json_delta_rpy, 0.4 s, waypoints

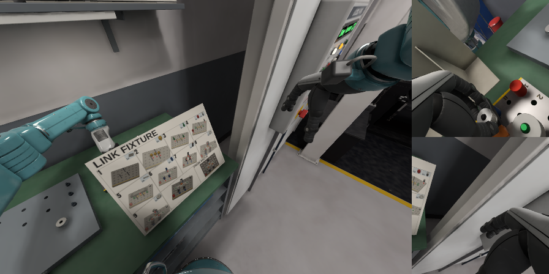R 406 -208 357, 0 0 -100, 100 0 0, 96, tips 15 -12 123, 21 106 124, 4 106 125. L 478 397 88, 0 -1 -100, 70 71 -1, 18, tips 20 -30 124, 24 -65 125, 4 -61 124. Base. Camera 135 2 557, 72 2 -69, 3 -100 0

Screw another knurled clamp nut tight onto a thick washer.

{"right": {"position": {"x": -1.1, "y": 0.1, "z": 0.5}, "rotation": {"roll": 0.1, "pitch": 0.0, "yaw": 0.0}}, "left": {"position": {"x": -1.3, "y": -0.3, "z": 0.9}, "rotation": {"roll": 0.5, "pitch": 0.1, "yaw": -1.8}, "grip": 0.03, "thumb": {"thumb_x": -1.8, "thumb_y": -26.0, "thumb_z": -11.0}, "index": {"index_x": -2.0, "index_y": 13.0, "index_z": -5.0}, "middle": {"middle_x": 1.1, "middle_y": 9.0, "middle_z": -4.0}}}
